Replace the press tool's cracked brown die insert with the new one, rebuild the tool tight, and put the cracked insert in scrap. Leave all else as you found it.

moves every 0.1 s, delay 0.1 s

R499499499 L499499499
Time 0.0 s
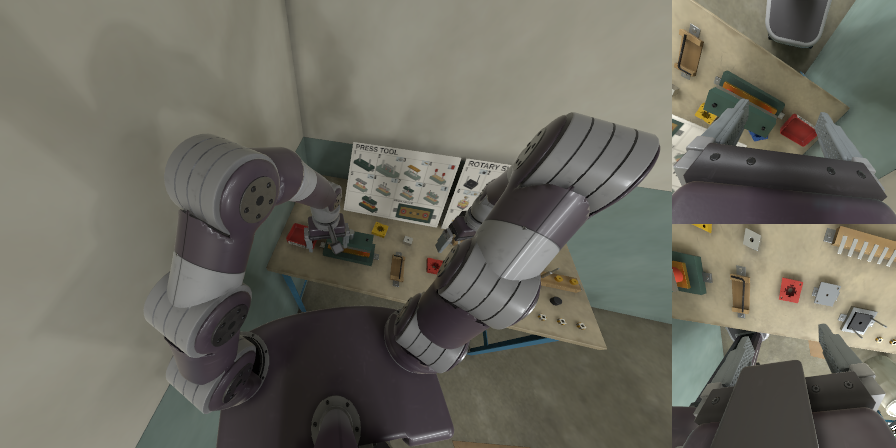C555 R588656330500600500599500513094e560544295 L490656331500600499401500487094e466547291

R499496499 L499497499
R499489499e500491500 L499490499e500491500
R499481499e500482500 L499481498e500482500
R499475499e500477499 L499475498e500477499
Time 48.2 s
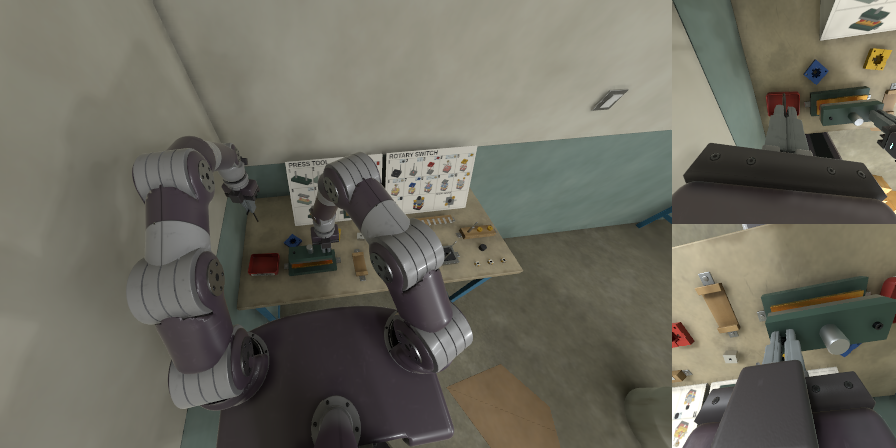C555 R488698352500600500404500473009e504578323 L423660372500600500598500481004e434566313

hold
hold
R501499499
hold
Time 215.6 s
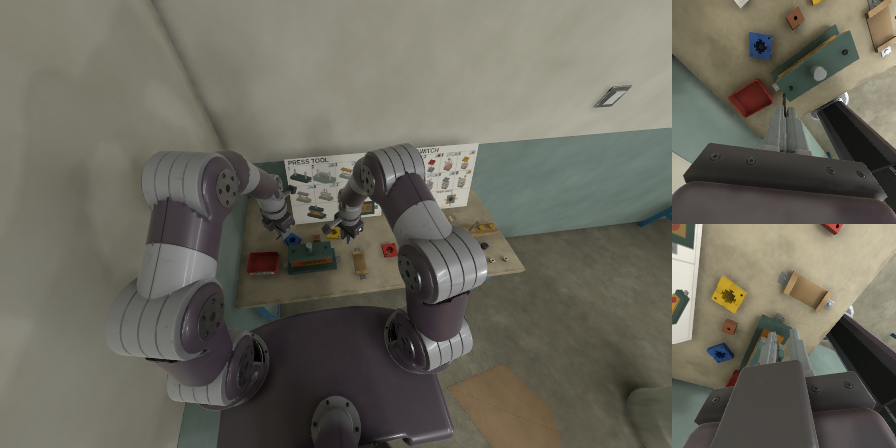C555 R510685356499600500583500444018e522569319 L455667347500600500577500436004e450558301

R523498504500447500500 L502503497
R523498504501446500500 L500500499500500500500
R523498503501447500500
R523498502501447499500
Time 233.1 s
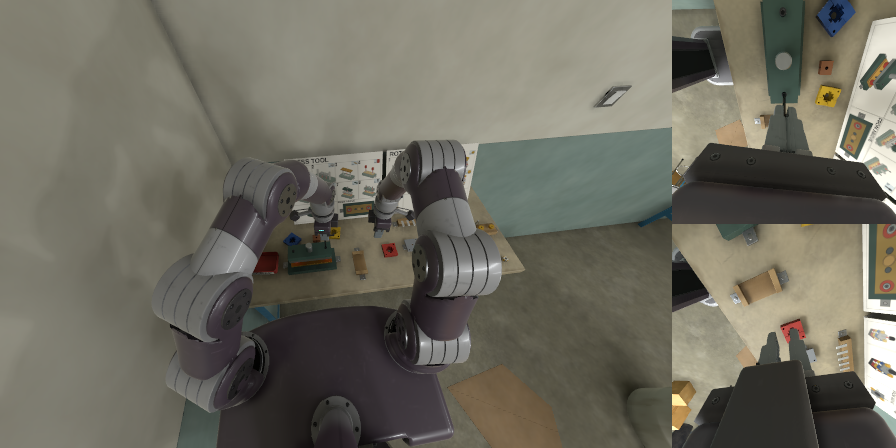C555 R536684360500600500506500600018e537568321 L487675351500600499508501600005e468567307

L500501498501524500500
L500501498501519500500
Le499505499
L500500499500503500500
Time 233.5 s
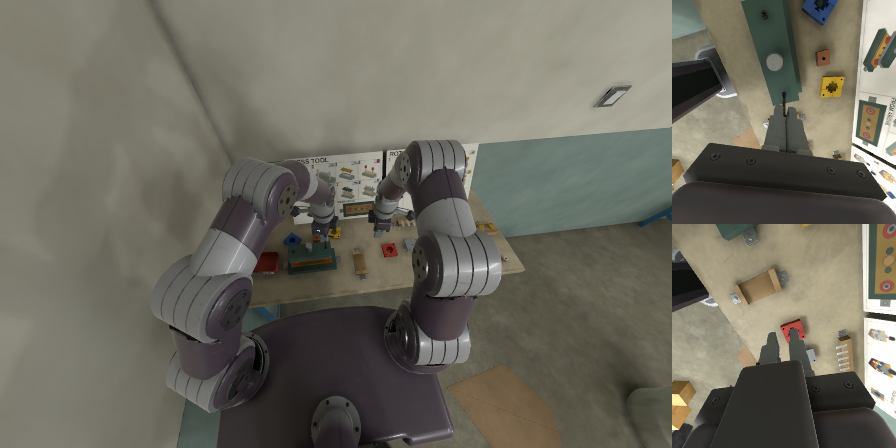C555 R536684360500600500506500600018e537568321 L487675351500600500530500595006e467567306

hold
hold
L500500499501488500500
L500500499501476500500
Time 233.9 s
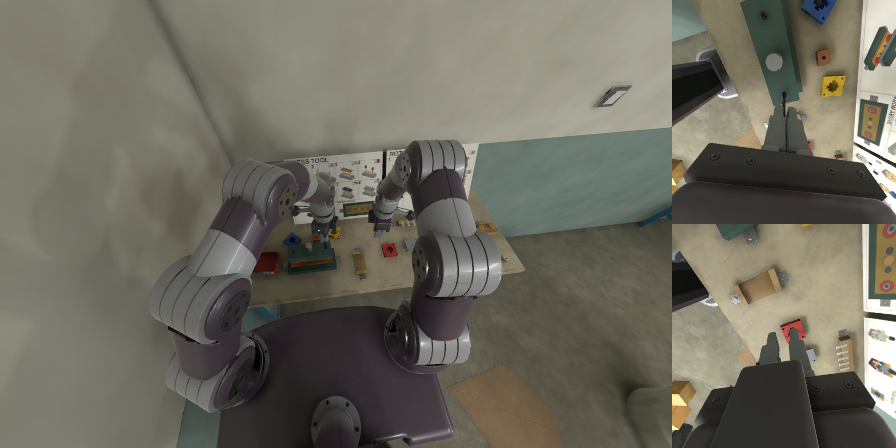C555 R536684360500600500506500600018e537568321 L487675351500600500519500598005e467567306

L500500499500481500500
hold
hold
hold
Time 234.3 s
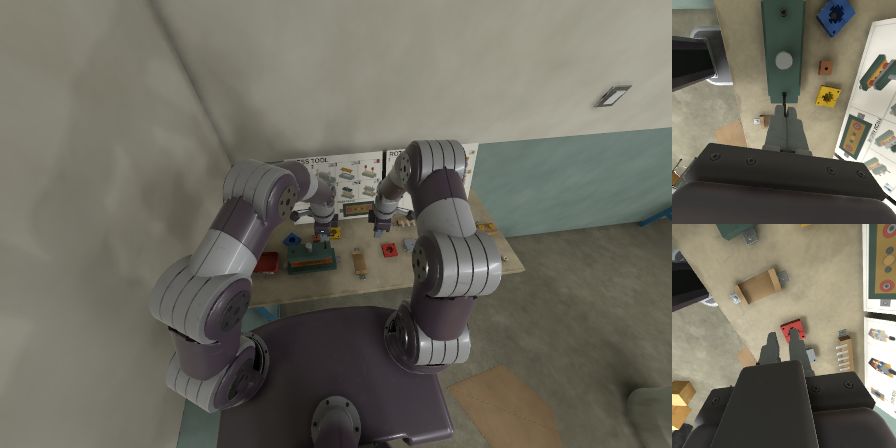C555 R536684360500600500506500600018e537568321 L487675351500600500507500600005e467567306

L499495499
L499488499
L499477499500499500500
L498469498500496500500
L491471497500482500500
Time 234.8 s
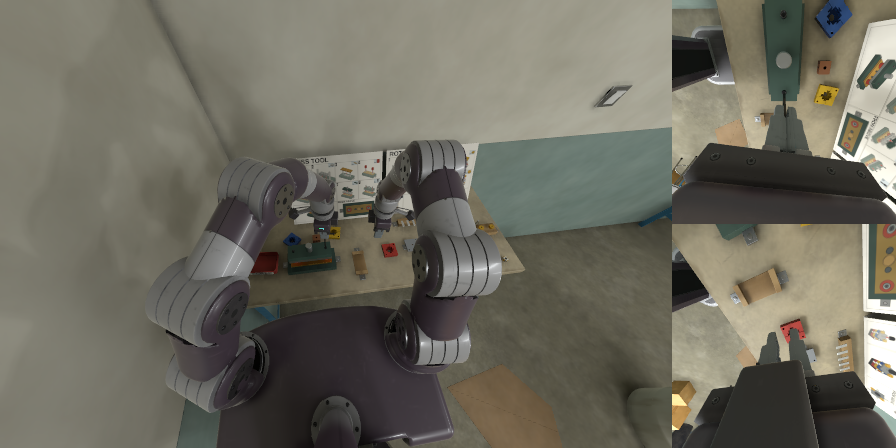C555 R536684360500600500506500600018e537568321 L487669351500600500506500600004e466562303

L484478497500467500500
L478488497500456500500
L475495497500450500500
L474499496499447500500
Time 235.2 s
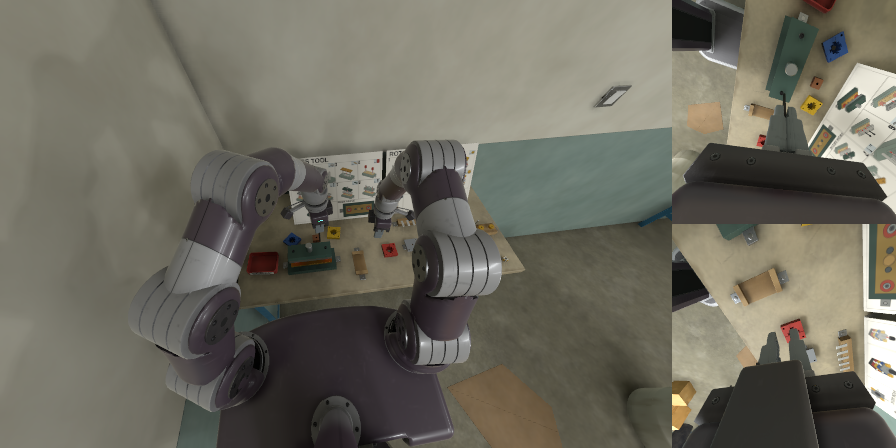C555 R536684360500600500506500600018e537568321 L479661350500600500448500585004e461558300

L475499496500447500500
L475500496500447500500
L475499496500447500500
L475499496500446499500
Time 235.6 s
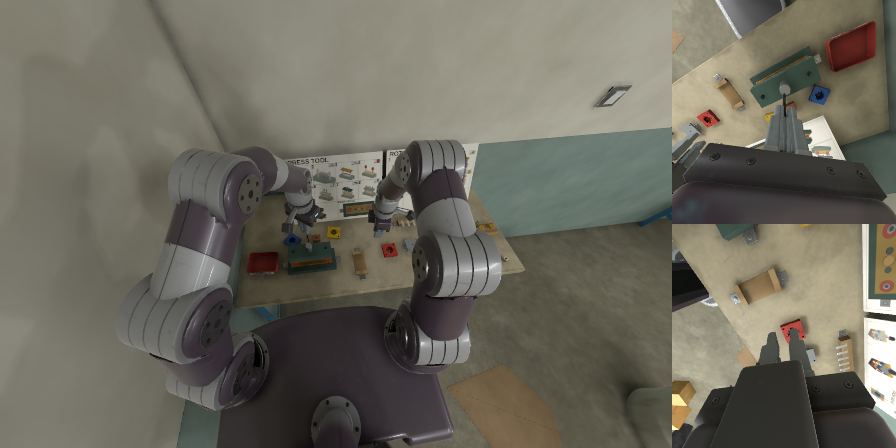C555 R536684360500600500506500600018e537568321 L470661349500600500406500533004e456556299

L475500496500446500500
L475503496500447500500
L476508496500450500500
L482516497500461500500
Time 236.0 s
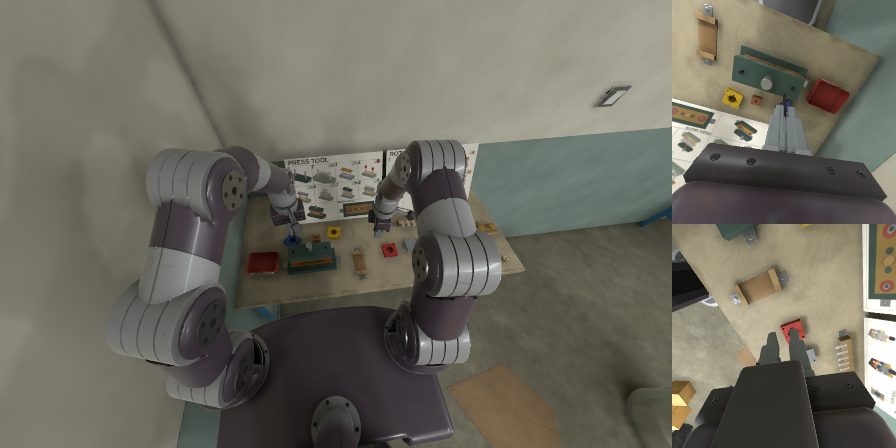C555 R536684360500600500506500600018e537568321 L459662348500600500410500457004e451556299

L489521498500476500500
L495515498500489500500
L498505499501496500500
hold
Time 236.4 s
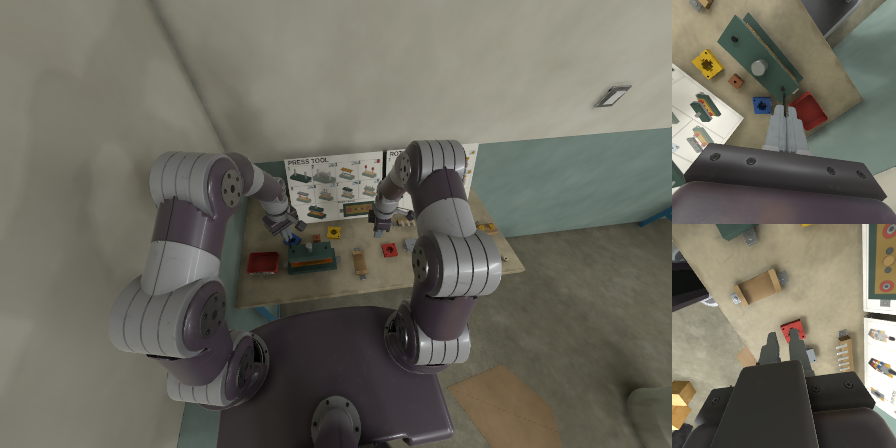C555 R536684360500600500506500600018e537568321 L455669347500600499428500431004e450559302

hold
hold
hold
hold
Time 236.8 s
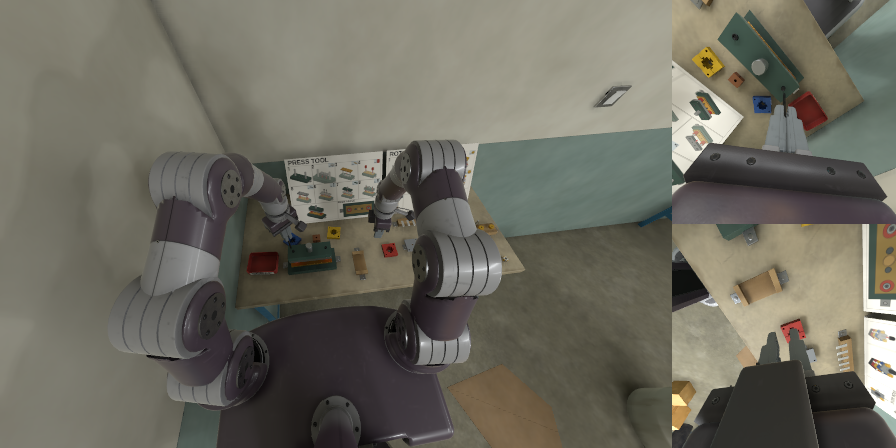C555 R536684360500600500506500600018e537568321 L455669348500600500428500430004e450559302

L501499500
hold
hold
hold
